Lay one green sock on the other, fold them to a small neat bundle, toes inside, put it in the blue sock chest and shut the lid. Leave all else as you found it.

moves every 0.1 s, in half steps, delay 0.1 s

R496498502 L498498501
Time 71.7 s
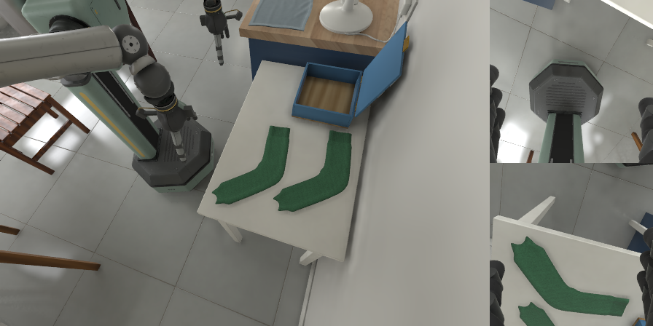C564 R440659347500600500496500600126t500425645i523574647m500574647r477574647e372568325 L461670455500600500503500400126t500576645i523426647m500426647r477426647e431578521

B502498497
B508493490
R500498500 L498500501 B516485481
B524477472
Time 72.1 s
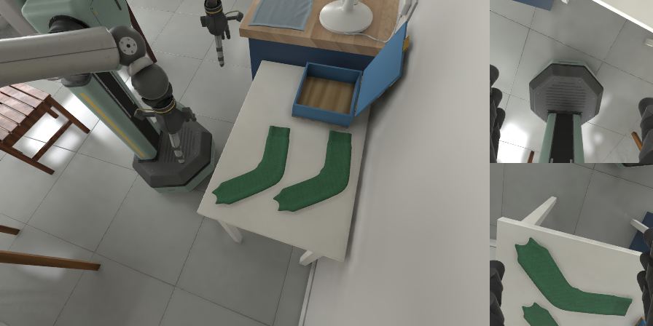C564 R440659344500600500498500600126t500425645i523574647m500574647r477574647e371568323 L462669451501600500502500400126t500576645i523426647m500426647r477426647e433578519

B531470463
B537464456
L498498496 B540460451
B544456445
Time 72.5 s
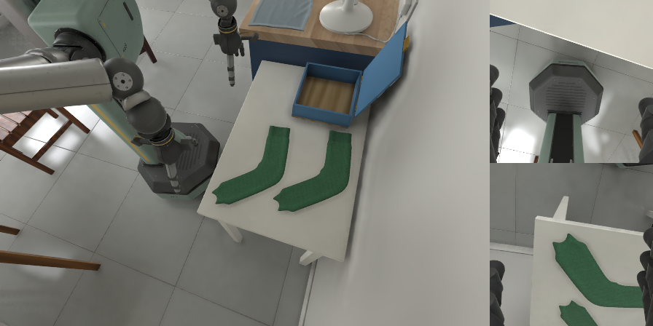C564 R442659319499600500509500600126t500425645i523574647m500574647r477574647e371568309 L476670423500600500490500401126t500576645i523426647m500426647r477426647e452578497

B546454442
B547452440
B546452442
B546453443
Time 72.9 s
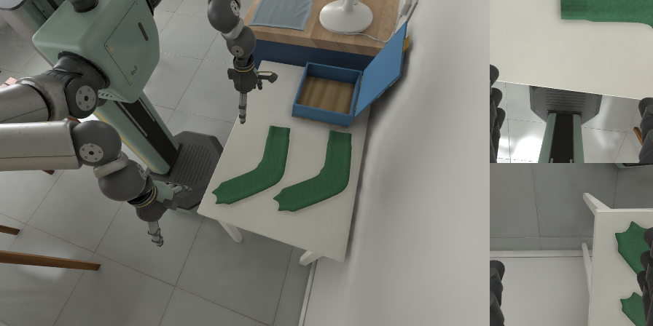C564 R437660283500600501527500596126t500425645i523574647m500574647r477574647e365568286 L489670380500600500473500404126t500576645i523426647m500426647r477426647e478578457

B542458448
B538462451
B533467458
B527474466
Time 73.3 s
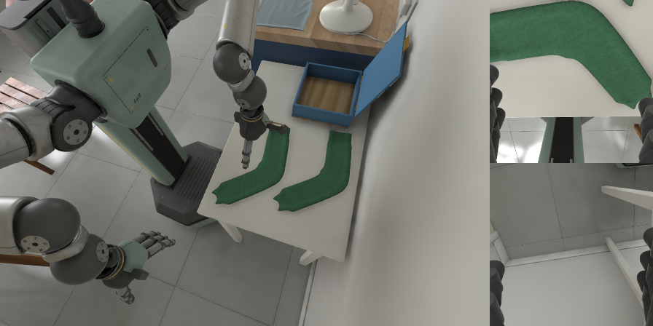C564 R427660251500600501541499591126t500425645i523574647m500574647r477574647e356568265 L494670339500600500458501409126t500576645i523426647m500426647r477426647e496578416

B520481475
B513488484
hold
hold
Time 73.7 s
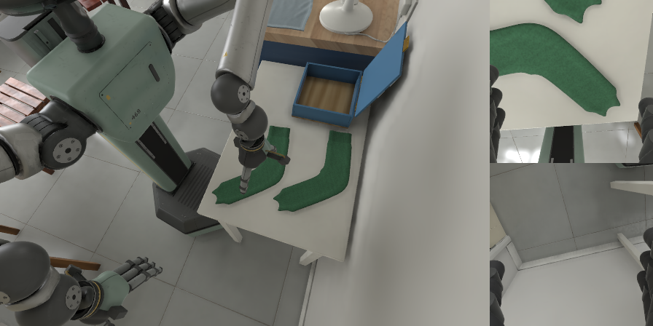C564 R421660239500600501547499588126t500425645i523574647m500574647r477574647e351568256 L494670322501600500452501412126t500576645i523426647m500426647r477426647e502578395

hold
hold
hold
hold
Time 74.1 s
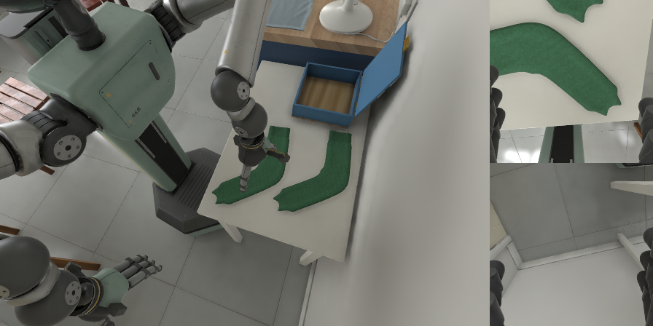C564 R421659240500600500547500588126t500425645i523574647m500574647r477574647e351568256 L494670323501600500452500412126t500576645i523426647m500426647r477426647e502578395

hold
hold
hold
R517524516503506476500t500503500i500497500m500497500r500497500 L522506516500472500500t500496500i500504500m500504500r500504500e500494509
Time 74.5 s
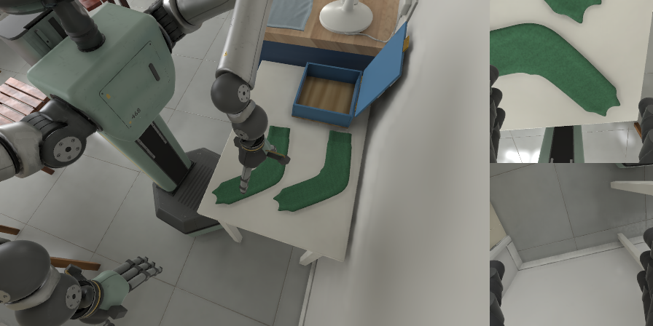C564 R421659239500600501547500588126t500425645i523574647m500574647r477574647e351568256 L494670323501600500452500412126t500576645i523426647m500426647r477426647e502578395

R536550526505512454500t500507500i500493500m500493500r500493500e413600471 L543514527500444500500t500493500i500507500m500507500r500507500e509500522
R542558532509514448500t500510500i500491500m500491500r500491500e414592486 L547514530498436501500t500490500i500509500m500509500r500509500e520514530
R542552532508514451500t500510500i500490500m500490500r500490500e427570502 L545514530498440501500t500490500i500510500m500510500r500510500
R544548536509512452500t500509499i500490499m500490499r500490499e439556509 L546514532500442500500t500491500i500510500m500510500r500510500
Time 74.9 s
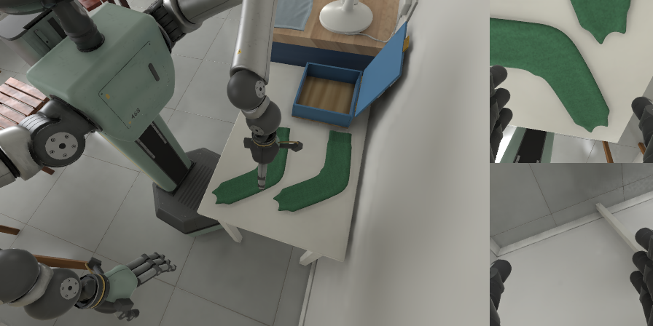C564 R429670244530595504551480584114t500433646i523565647m500565647r477565647e337583252 L502672327500600500488500401115t500567645i523435647m500435647r477435647e504579399

R547552538511512451500t500507499i500489499m500489499r500489499e454540511 L549516533500438500500t500492500i500511500m500511500r500511500
R550554539512512453500t500506500i500489500m500489500r500489500e474536502 L551514532500432500500t500494500i500511500m500511500r500511500e511510526
R551548541512514462500t500506500i500490500m500490500r500490500 L551514532498430501500t500494500i500511500m500511500r500511500e509504527
R558536546512514476500t500507500i500489500m500489500r500489500 L551512532498430501500t500493500i500511500m500511500r500511500
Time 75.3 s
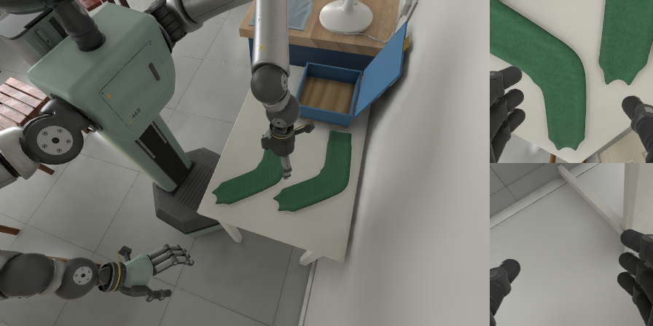C564 R441681252561579507548456576093t500441645i523552647m500552647r477552647e328593254 L513676334500600499536499407093t500559646i523448647m500448647r477448647e508582405

R565524552510512493500t500509500i500489500m500489500r500489500 L551510532500430500500t500492499i500511500m500511500r500511500
R570514556508510507500t500509500i500488500m500488500r500488500 L550508530500432500500t500491499i500511500m500511500r500511500
R568504552507510514500t500510500i500488500m500488500r500488500 L543504527498438501500t500491500i500512500m500512500r500512500
R561498547507512517500t500510500i500489500m500489500r500489500e611648458 L536504526498444501500t500490500i500512500m500512500r500512500e507508517
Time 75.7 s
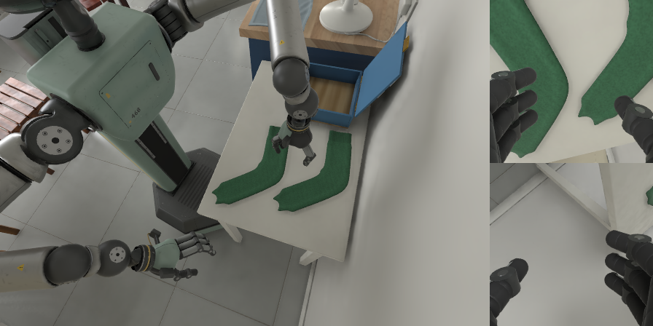C564 R456686263564577508553450568071t500450645i523538647m500538647r477538647e336611245 L524678340500600498577499436072t500550645i523461647m500461647r477461647e511586412

R562496549505512522500t500510500i500495500m500495500r500495500e647630466 L536502526500442500500t500490500i500505500m500505500r500505500e499496512
R568496552503510523500t500510500i500496500m500496500r500496500e675586476 L538502525501442502500t500490500i500504500m500504500r500504500e500500509
R569496554503510523500t500510500e677540489 L538504525499442503500t500490500e506512511
R566496553503510523500t500510500e662500499 L538504525499444503500t500490500
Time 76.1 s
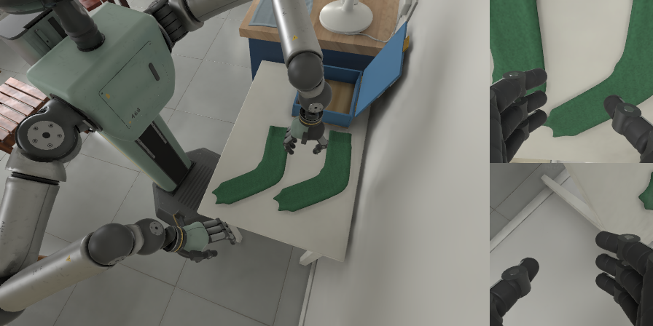C564 R468686272554584506564455562054t500459645i523531647m500531647r477531647e364636237 L531679344500600497595499470055t500541645i523469647m500469647r477469647e512587415

R565496554503510523500t500506498i500495499m500495499r500495499e647462504 L536502526498444501500t500494499i500505499m500505499r500505499
R565496556503512523500t500501499i500499500m500499500r500499500e644434517 L536502526498440501500t500499500i500501500m500501500r500501500
R574496559501514524500t500503500e647422531 L542504528499434503500t500497500e503508505
R579496560501514524500t500508499i500497500m500497500r500497500e644424551 L545506530502432504500e501504502
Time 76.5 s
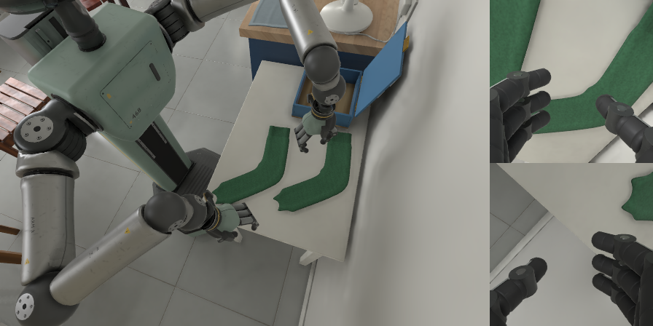C564 R484685284537593505577467554043t500467644i523528646m500528646r477528646e397630238 L541680349499600496598502520044t500533645i523472647m500472647r477472647e513590420

R580498562502514526500t500500501i500501500m500501500r500501500e636430566 L547504530501430502500i500499500m500499500r500499500e505512502
R576504564501514524500t500500501e625432579 L547508530499430503500e507522505
R576508564500514522500t500498500e616436593 L551512532499430503500
R573514561500512518500e598442597 L555524537499434503500
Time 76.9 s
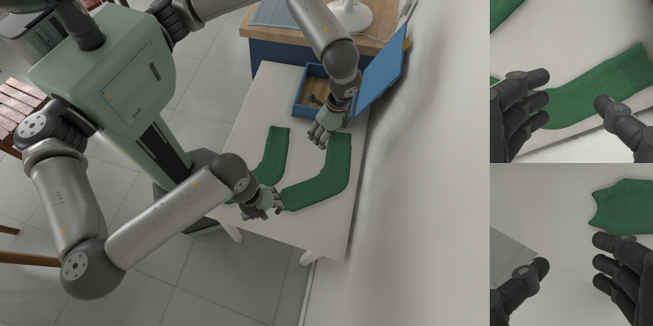C564 R502686297518598503588482544041t500469645i523528646m500528646r477528646e427614252 L552682356499600495575504566042t500531645i523471647m500471647r477471647e514592421

R572522559501510515500e590450607 L561534538501434502500
R570530556500510513500e583468615 L567548542502436504500
R568534552499510512500e573490618 L570554543501440502500
R545524535e547506581 L548540531500460500500
